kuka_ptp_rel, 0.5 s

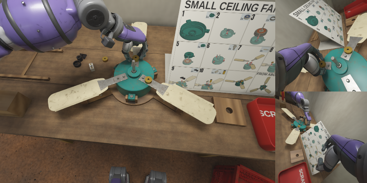R joints 96 104 -45 106 123 -80 -33, 364 -416 323, 0 0 -100, 74 67 0, 16, tips 17 25 106, 17 69 108, 6 44 74, -10 40 66. L joints 96 43 -76 107 71 -57 6, 509 50 94, 0 1 -100, -55 84 1, 28, tips 15 -26 124, 24 -69 126, 5 -68 125, -10 -40 62. Torso joints 407. Base. Head 6 61. Camera 159 6 469, 48 5 -88, 10 -100 0

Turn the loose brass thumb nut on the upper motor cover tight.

R: PTP_REL {A1 0.01, A2 0.01, A3 0.05, A4 0.06, A5 0.00, A6 -0.01, A7 0.06}
R: GRIP(16.1)
L: PTP_REL {A1 -2.99, A2 -1.98, A3 1.65, A4 6.13, A5 -18.54, A6 -10.48, A7 29.73}
L: GRIP(6.0)
L: SET_thumb({thumb_x 0.9, thumb_y -9.3, thumb_z -1.2})
L: SET_index({index_x -0.7, index_y 6.0, index_z -0.7})
L: SET_middle({middle_x 0.2, middle_y 4.6, middle_z -0.8})
L: SET_ring({ring_x 0.0, ring_y -0.6, ring_z 2.1})
